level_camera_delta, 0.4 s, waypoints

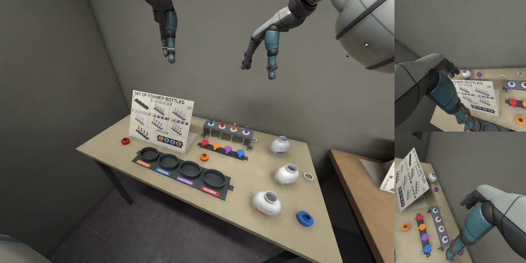R 221 125 519, 1 100 -1, -33 1 94, 119, tips 21 -14 152, 30 130 154, 6 130 155. L -97 82 545, -1 100 -1, 21 -1 -98, 119, tips 21 14 152, 30 -130 154, 6 -130 154. Base. Head 19 39. Camera 584, 0 63 78, 100 0 0

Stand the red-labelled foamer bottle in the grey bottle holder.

R500500500t500500500i500500500m500500500 L500500500 B508564494
